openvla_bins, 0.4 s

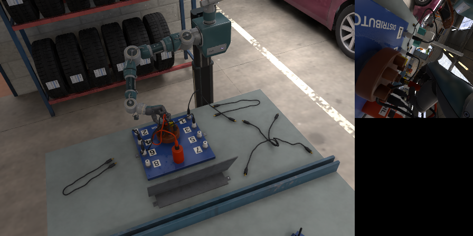R -55 26 1690, 63 69 -36, 77 -48 42, 4, tips 20 33 107, 18 58 108, 7 45 63, -10 43 56, -22 41 51. Base. Camera 1283, -9 -73 -68

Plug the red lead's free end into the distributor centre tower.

129 130 132 123 127 129 0 128 128 128 128 128 128 128 128 128 128 128 128 128 128 128 128 128 128
